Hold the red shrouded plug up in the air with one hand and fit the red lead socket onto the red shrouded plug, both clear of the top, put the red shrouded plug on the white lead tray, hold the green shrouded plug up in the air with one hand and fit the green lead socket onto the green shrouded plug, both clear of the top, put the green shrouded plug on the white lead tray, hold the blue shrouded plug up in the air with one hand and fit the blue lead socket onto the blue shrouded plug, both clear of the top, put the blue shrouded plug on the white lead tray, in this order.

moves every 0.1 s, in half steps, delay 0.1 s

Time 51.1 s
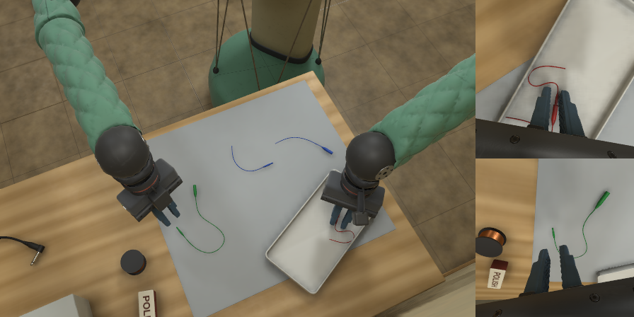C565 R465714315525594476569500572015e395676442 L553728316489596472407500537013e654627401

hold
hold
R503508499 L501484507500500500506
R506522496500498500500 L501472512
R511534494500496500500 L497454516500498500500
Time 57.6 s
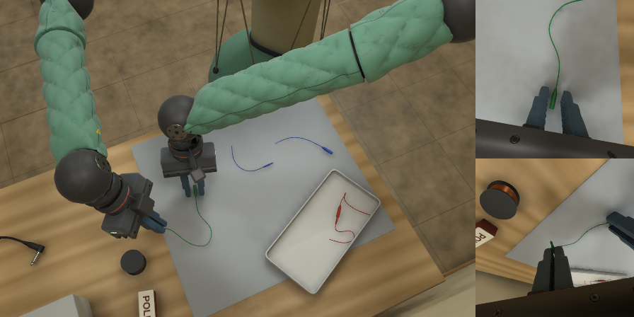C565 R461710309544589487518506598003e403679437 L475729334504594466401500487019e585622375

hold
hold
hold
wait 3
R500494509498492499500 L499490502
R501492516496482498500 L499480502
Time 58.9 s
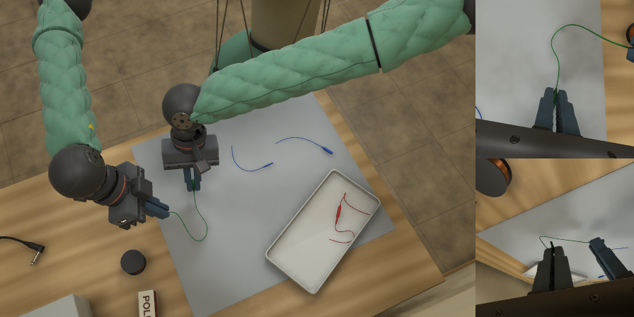C565 R463707317552585498479515597003e401681439 L475719334496593464401490486006e591619376

R510482555483430479500 L504462500490496537500
R508480554480432476500 L503462499491498540500
R508480554480434471500 L502462501490498542500e561518510
R507480556477436468500 L502462501490498542500e555508514
R507478556476438467500 L502462501492500541500e550504516
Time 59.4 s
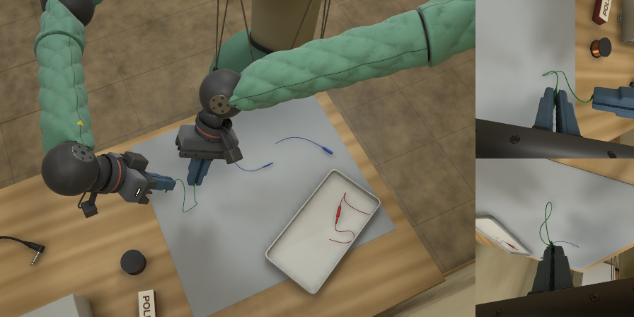C565 R466702331564574521433540562003e400687440 L476709333465582455412455486006e611622380

R507480556476440465500e512524497 L504462500493500539500e544508514
R510480555475442462500e508510497 L504462500495500540500e545516512
R511480553474444460500e500500500 L503462499494500541500e542518510
R510480551475450458500e501496498 L502466501495502540500e536524508
R507484538479460464500e507494494 L497470503498502532500e529536500
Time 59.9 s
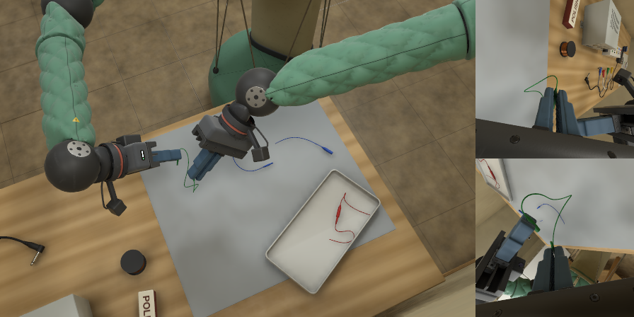C565 R469698345570559541432573510003e397692442 L477700332439562451434426489006e626623385

R503486521484470473500e516490490 L491476505500502524500e518544490
R506490505490482482500e525484483 L484486506500502515500e500532487
R505494494495492491500e529480480 L481492507498500508500e482510487
R503496493e528486482 L483496508e474492490
R500496496 L489494506e473486492
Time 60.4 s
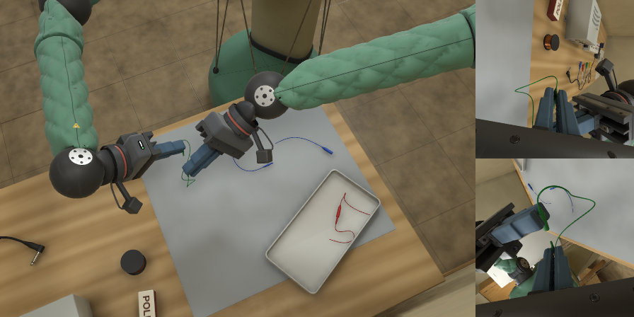C565 R470696347571551548447584490003e397689442 L474696333429551452447416489006e631629385

R500496500500500500500
L498496504
hold
hold
hold
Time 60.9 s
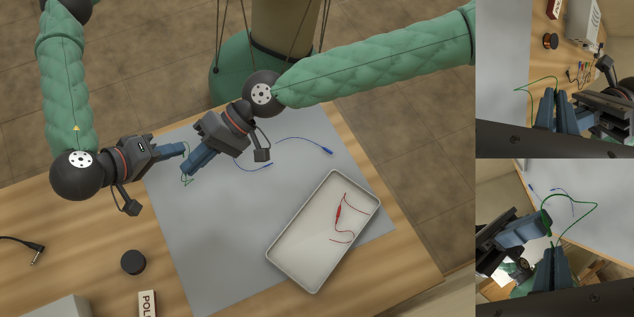C565 R470696346571551549447584490003e398688441 L473696333429551452447416489006e629627385

R498496499498502499500
R500496496498504499500
R500498496498504499500
R501498498
R500498500
hold
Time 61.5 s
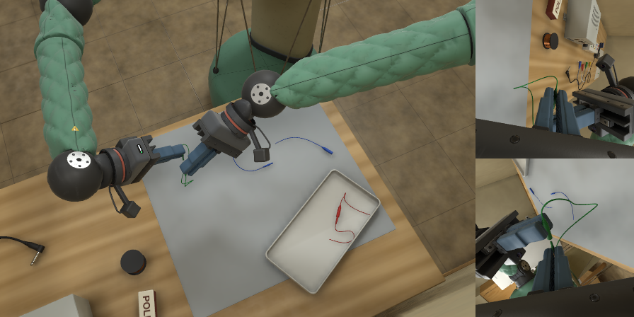C565 R470696345572551546447584490003e398688441 L473696333429551452447416490006e629627385

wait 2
R499496502
R501496498
R501496498
R501496498
R501496498
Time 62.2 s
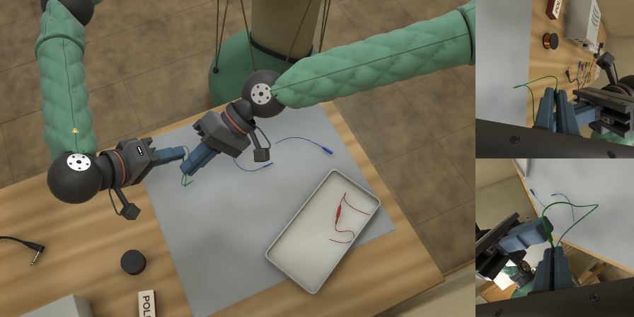C565 R471696344573551546447584490003e399688440 L473696333429551452447416489006e629627385

R501496498
R501496498
R502496496
R502496496
R500496496
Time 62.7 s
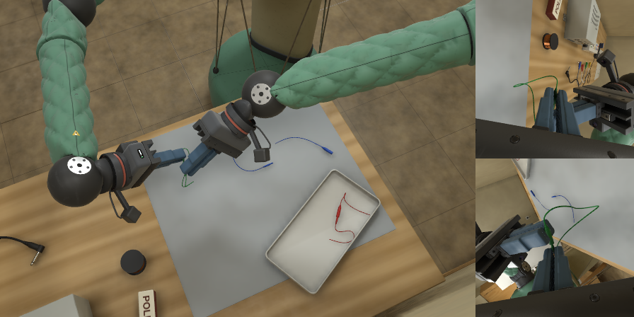C565 R471696342572551547447584490003e401687439 L473696333429551451447416489006e629627385

R500496496
R501496494
hold
R502496496
hold
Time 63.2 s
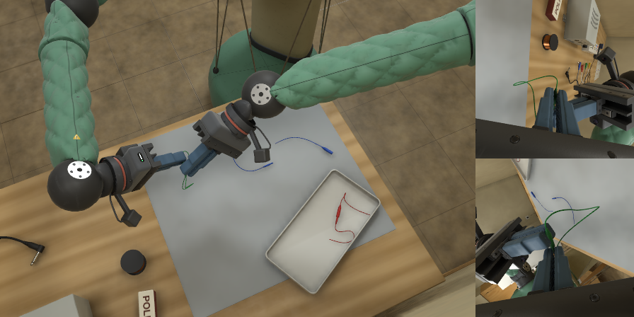C565 R471696341572551547447584490003e403686438 L473696333429551451447416489006e629627385

hold
hold
R501496498
hold
R502498496
hold
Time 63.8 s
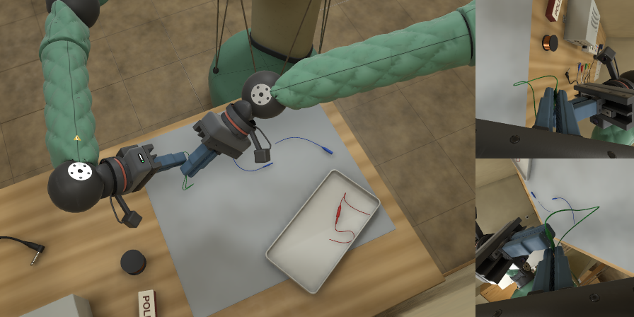C565 R471696340572551547447584490003e404686438 L473696332429551451447416489006e629627385

R501496498498504499500
hold
hold
hold
R500496504
R498496508
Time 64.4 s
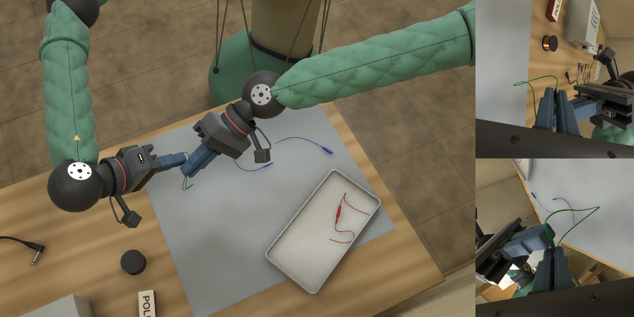C565 R471696340572551547447584490003e404686438 L473696332430551451447416489006e629627385

R498496510
R498496508
hold
hold
R500496500
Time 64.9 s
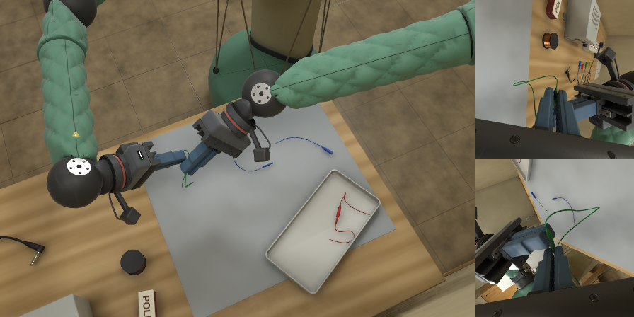C565 R471696342573551546447584491003e402687439 L473696333429551452447416490006e629627385

R501496498500500500515
hold
R500496500
hold
R499496502
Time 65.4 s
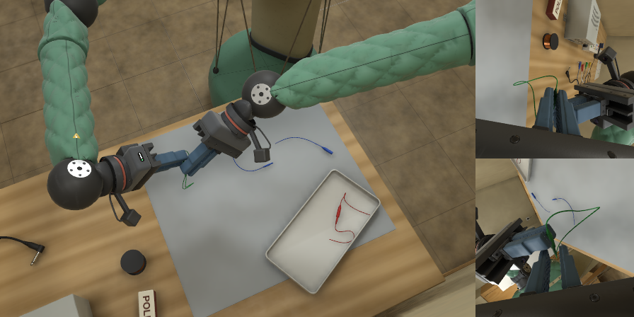C565 R471696341573551546447584491018e403686438 L473696333429551452447416489006e629627385

R491492500
R482486496
R472478489495498502500
R466474487489494504500
R470480493481488507500 L507496499500500496500
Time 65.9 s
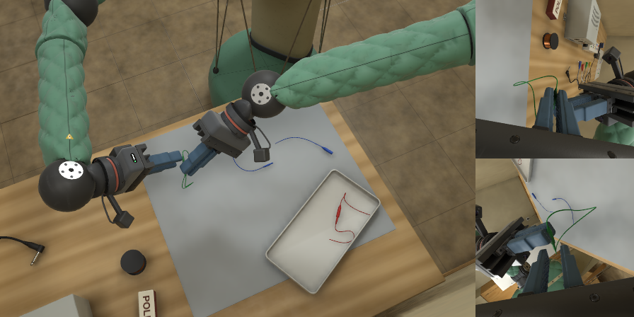C565 R468694339572552546447584489018e403684438 L473696333429551452446416489006e629627385

R481490502473484510500 L519496491498502490500
R495502511467480514500e501458498 L540498481498502479500
R505508518462476516500e495456502 L557498471498502471500e475450515
R510512522461472517500e497470501 L572496463498502462500e465404533
R512516521463470518500e500482500 L584500455500504456500e453394536
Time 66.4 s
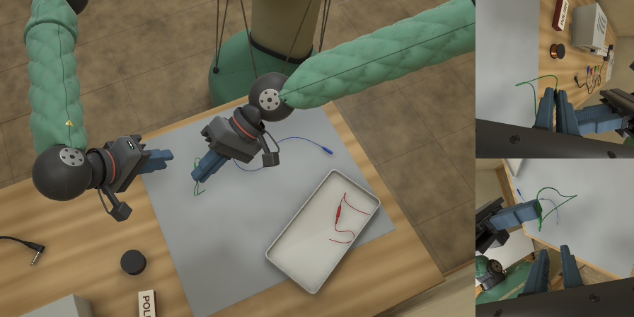C565 R464693339559569541443572461018e400674439 L480696329436559452436424492006e629617390

R512516521465468519500 L585494453500504456500e474440523
R511514518467466520500 L587498454501506454500e489484506
R514516517471466520500 L588500452503508455500e490496498
R513516519473466521500 L587500454505508456500e484498493
R510514522472462522500 L587498454507510455500e479502488
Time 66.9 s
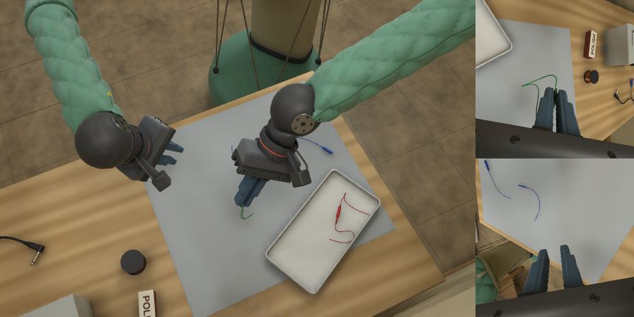C565 R468698344534589530449544426018e397668441 L503697316460580455411454496006e628602397

R510512522474462523500 L584498457507510455500e474504484
R512514521476462524500 L584504457508510458500
R511514518479462526500 L579512461509510462500
R511516518481462527500 L570530468507508470500
R512514521483462527500 L557548477506504478500
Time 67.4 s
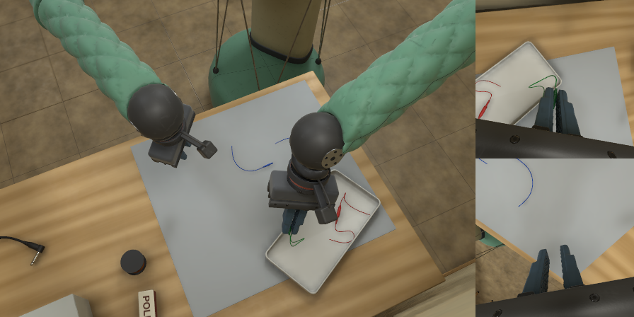C565 R471702348504599516473516405018e395661442 L525698303489592463401490504006e626602397

R512514521485460528500 L544570490501502487500
R512514521487462529500 L532580497
R511514518489464528500 L528584502
R510508516493470525500 L523576502500500500500
R505506513496480518500 L516558503
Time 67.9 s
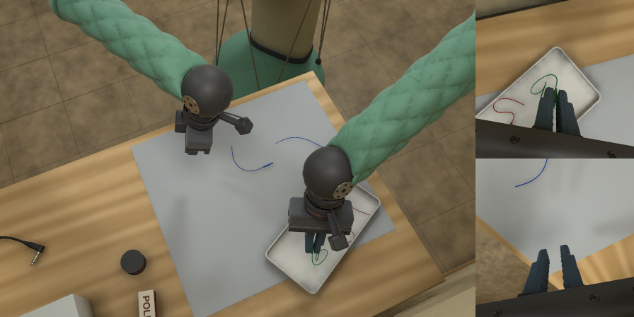C565 R474707353475597499506501400018e397654442 L537717299498594465400500506006e625607393

R502502510498488510500 L510540502
L503520503
L500506504500500500510
R500496504500500500500 L500500504500500500509
hold
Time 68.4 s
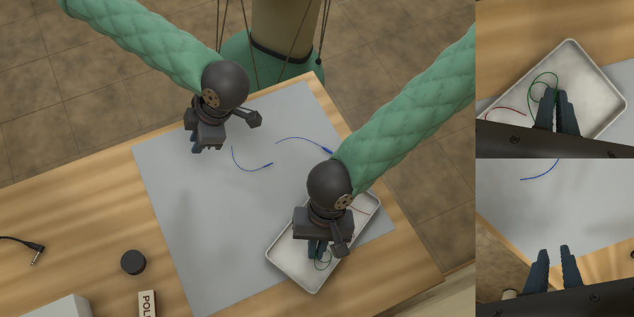C565 R475709354467594495516500401018e399652441 L539728299498594465400500506006e624611390

R501498503
R499498502
hold
hold
hold
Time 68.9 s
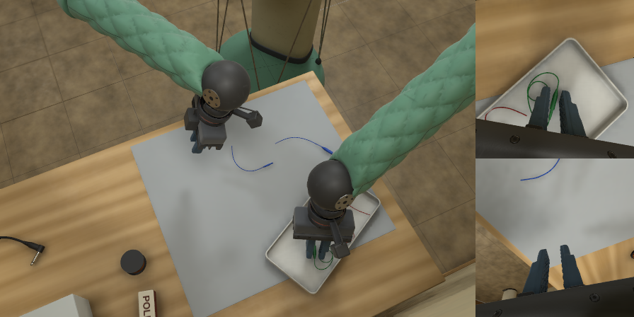C565 R476709354467594495516500401018e399652441 L539728299498594465400500506015e624611390

L499486506500500500504
L499474511
L502454521499496502500
L502442529500488504500e510490511
L501444536501472507500e506486511
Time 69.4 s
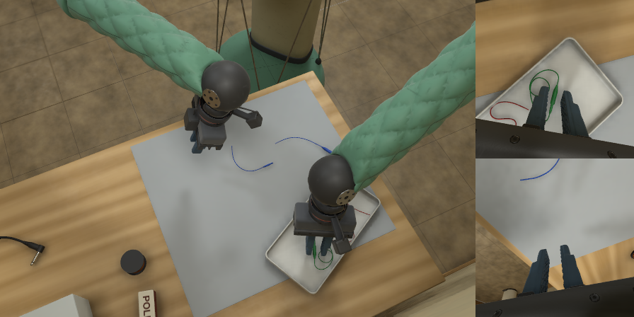C565 R475709354467594495516500401018e399652441 L539723301498594466400499505019e626609392

L501458540501456512500
L503476541503440517500
L504488544504428520500
L504494544503422521500
L504496544502422521500
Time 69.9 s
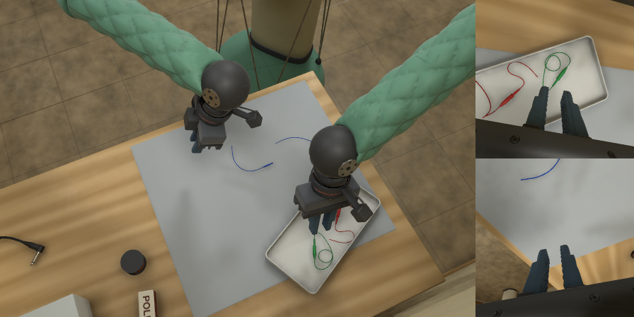C565 R475709354467594495516500401018e399652441 L540715311501594467408487462019e629602398

L504496544500422520500e495500498
L504496544500422520500e513522491
L506496545500422520500e508516493
L505496542498420519500e493496497
L502494543496420518500e480486500
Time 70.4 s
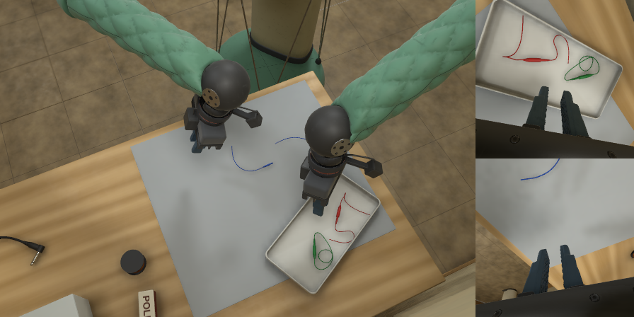C565 R476709354467594495516500401018e399652441 L542715322505595470460475412019e631600401

L502494545496422518500
L504496544496422518500e503512493
L506496545496422518500e514524489
L507498543495422515500e502510492
L504496544495420515500e484492497
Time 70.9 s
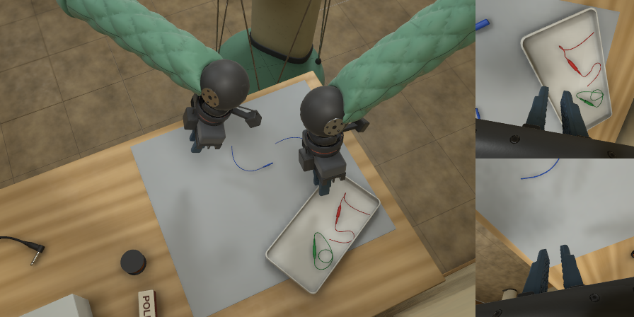C565 R475709354467594495516500401018e399652441 L543714333510596473532471410019e633598403

L502496543493420515500
L502494543492422514500e486492498
L504494544492422514500e509520491
L506496545491420516500e511522490
L507498543489420515500e492502494
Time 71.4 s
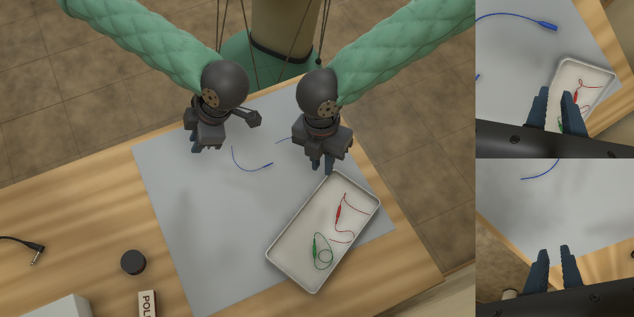C565 R475709354467594495516500401018e399652441 L544714343516596476587475457019e634596406

L502496543490422513500e479486497
L502496545488420512500e477484498
L502496545488420512500e497506492
L504496544489422510500e510524487
L508498541489422510500e502514490
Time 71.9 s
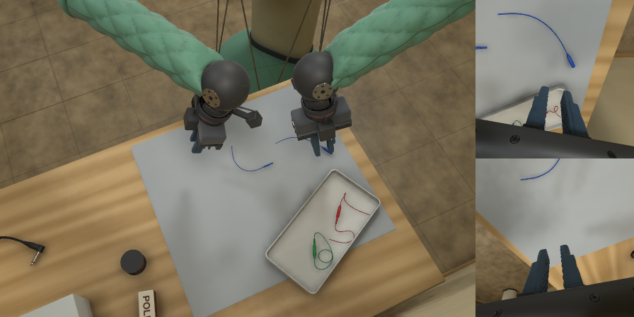C565 R475709354467594495516500401018e399652441 L546714354520596479595487529019e634594408

L505496537487428509500e487496494
L501494536488438508500
L501496527491456505500
L500496515495474502500
L500498509497488501500
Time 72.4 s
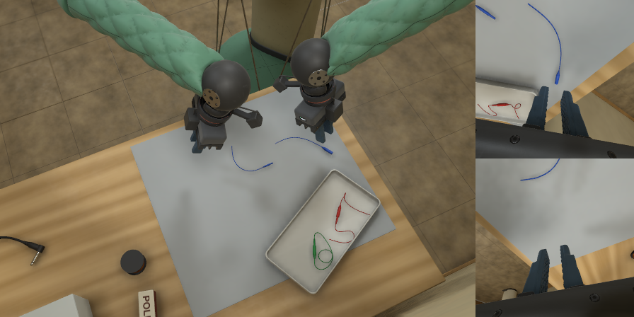C565 R475709354467594495516500401018e399652441 L547714363524596482563499578019e635592409

L500498504500496500500
hold
hold
R506496496500498500500 L502506501
R515496487500494500500 L505520498
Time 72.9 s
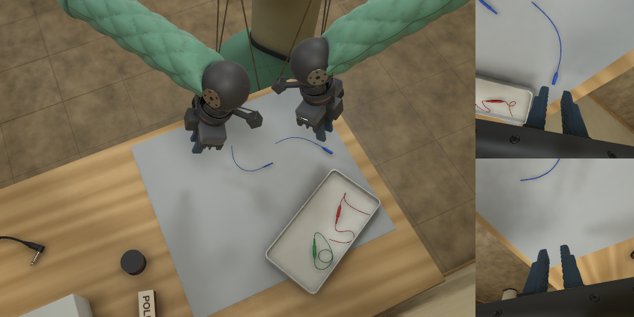C565 R476709354467594495516500401018e399652441 L547714364524596483558500581019e634592409

R533498471500488500500 L511536496
R547498455500484500500 L513542495500502500500
R561498444498480499500 L513544495
R565496440498478499500 L511538496
R562496442497478501500 L507528499
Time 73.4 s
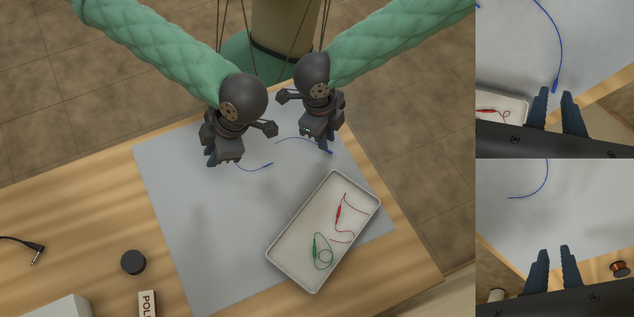C565 R485709344468594491527501404018e410652435 L550724362524596483559499581019e633596405

R553494452497482501500 L503518499
R537494468498488499500 L500510500
R522496481498492499500
R509498491
hold
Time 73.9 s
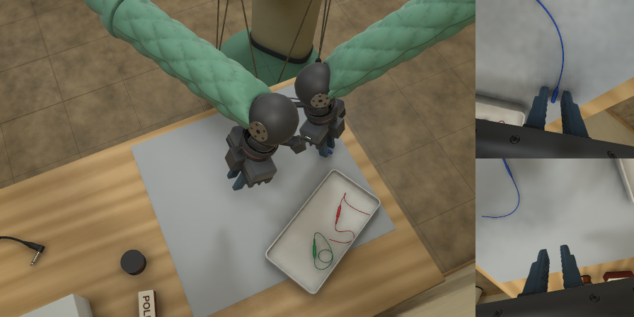C565 R497709332469594486541500409018e424652430 L551729361524596483559500581019e632598403

hold
R500496504 L501500503500500500481
hold
hold
hold
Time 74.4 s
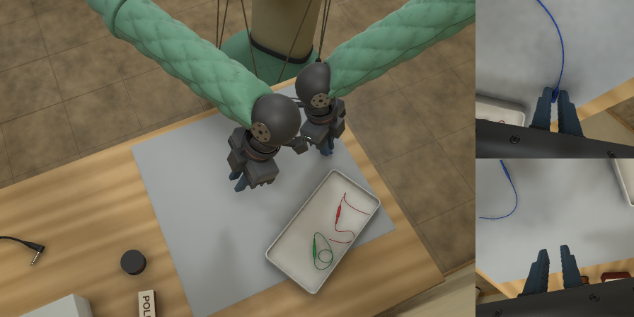C565 R498709332469594486541500409018e425652429 L551729361524596483559500581006e633598403

hold
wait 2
L499490502
L499480502
L502464501498502504500
L504454500497506507500
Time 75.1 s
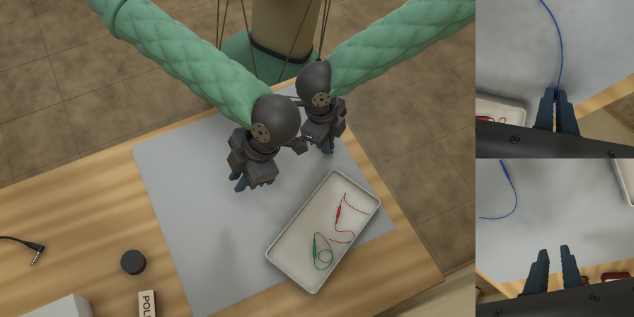C565 R498709332469594486541500409018e425652430 L551727361524596483559500581006e633598404

L509450495497510512500
R501496503 L512452492496514518500
L517458486494518522500
R501498503 L520466485493520525500
R505498509 L519468482490522526500
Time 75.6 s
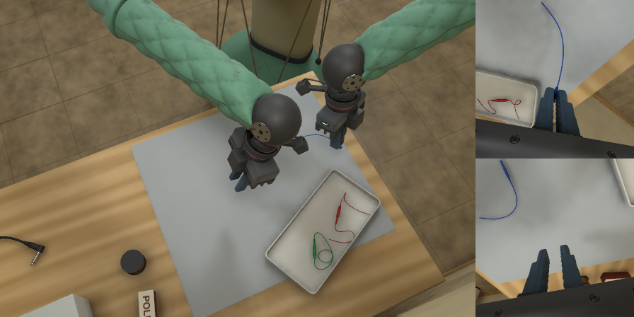C565 R498709332469594486541500409018e425652429 L555716358507597478568512573006e652602414

R513500519 L518468484490522526500
R528504535 L520468485489522524500
R538508546 L518468484488522525500
R542508548 L517472488488518521500e567616531
R541506545 L513478491491514516500e547594522
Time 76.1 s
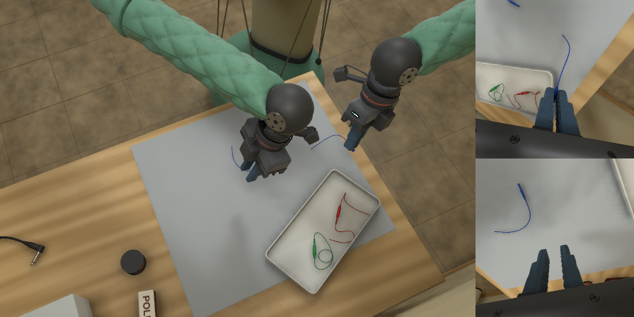C565 R505710339469594486541499409018e425653429 L560708353478593471575535556006e679628427

R537506543502500501500 L510480492492512514500e532558521
R536506545 L510478492491512516500e521522527
R539506549 L510478492491514516500e516492532
R537506543 L510480493492512514500e513486528
R528502530 L508484497493508510500
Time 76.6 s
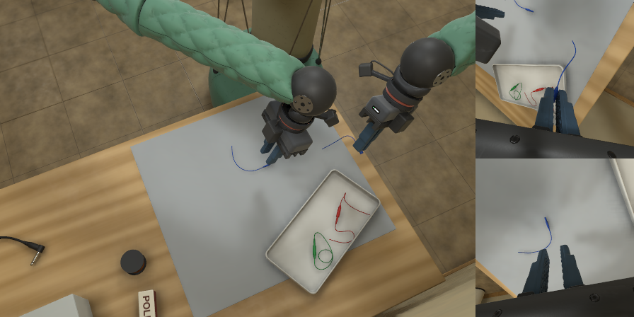C565 R516713350469594486541500409018e427654429 L562703350461586467575550543006e688639436

R518502519 L505490498497504507500
hold
hold
hold
L500496504
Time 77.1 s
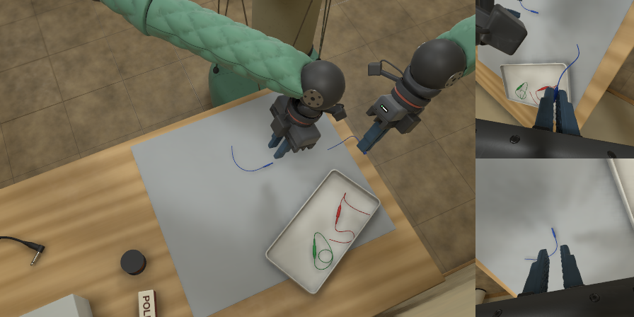C565 R519714353469594486541500409018e429654428 L564702349457584467574554540006e689636440

R498496504
hold
hold
R499500502
R496508500500498500500
R491520500
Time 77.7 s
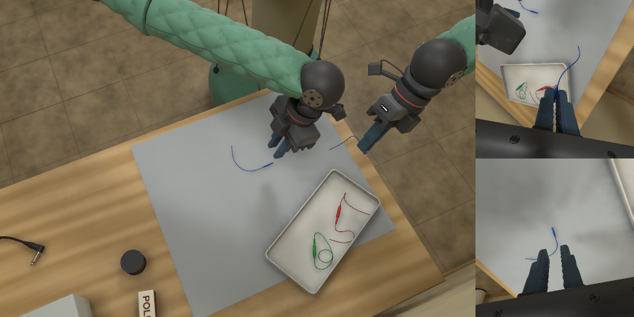C565 R519714353469594486541500409018e429654428 L564702349457584467574554540006e689636440

R486534498498498499500
R485544495498498499500
R485544495500496500500
R486538496
R488528497
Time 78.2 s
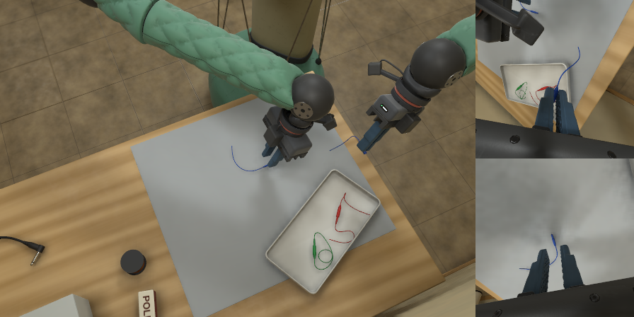C565 R515724352469594485543500410018e426659428 L564702349457584467574554540006e689636440

R492522498
R496510500
R497504503
hold
R499500502500500500482
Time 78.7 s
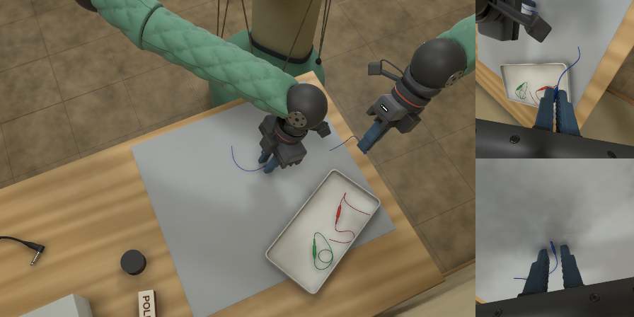C565 R514729351469594485544500410018e425661428 L564702349457584467574554540006e689636440

hold
hold
hold
hold
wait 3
R498492504 L497496503500504500500
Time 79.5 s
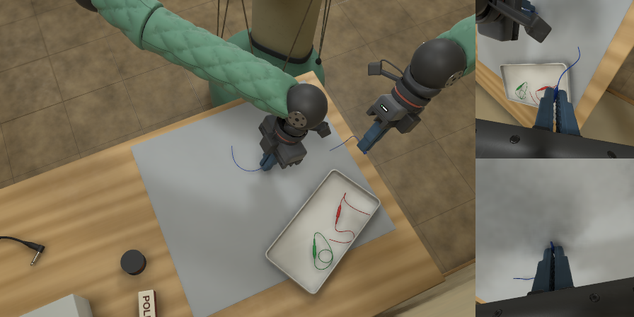C565 R514729351469594485544500410003e426662428 L564702349457584467574554540006e689636440

R498480504498500499500 L494494504499510502500
R499464502496500498500 L489492504501518503500
R504452502494498495500 L487490505502524505500
R510448498487494490500 L482490505503530508500
R513452495480492486500 L480490504502536510500
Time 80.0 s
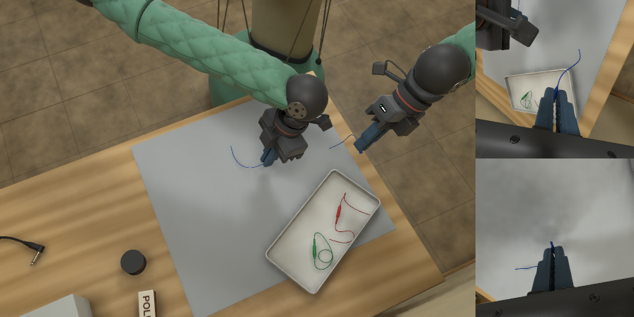C565 R514722350472594481545496411003e424658429 L561701349450583475577556530006e690641438

R515460491475490482500 L480490504502536510500
R518464490472490479500 L478490505501538512500
R518466490471488478500 L478490505499536513500
R519466491470488480500 L480492504499536513500
R519466491471488478500e469526510 L480490506498536514500
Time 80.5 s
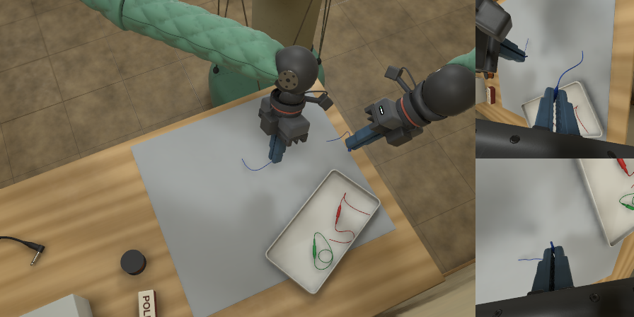C565 R519712347490590457550467420003e415657433 L556700350437577494577563504006e690659432

R519466491471488478500e469532510 L480490506499534517500
R519466491472488479500 L480490504499534517500
R519466491472488479500 L480490506496534518500
R519468491471488478500 L480492506496532518500
R519466491471488478500 L480490506495532520500
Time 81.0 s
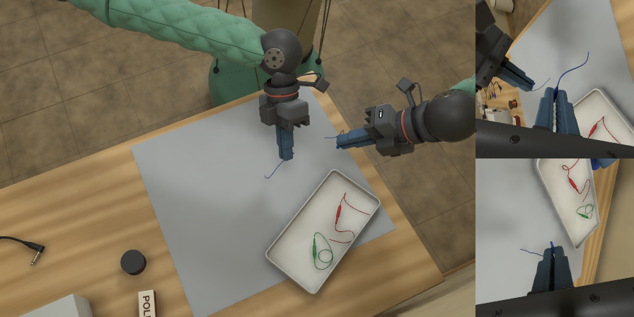C565 R525704344512576436548439437003e406662436 L550698351427567515564574480006e685683424

R519468493472488479500 L479490503495530520500
R519468493472490479500 L478492505495528520500
R519472498475490482500 L477492507496524518500
R520478505482492487500 L477492507498518514500
R518486513490496493500 L479494508498510508500
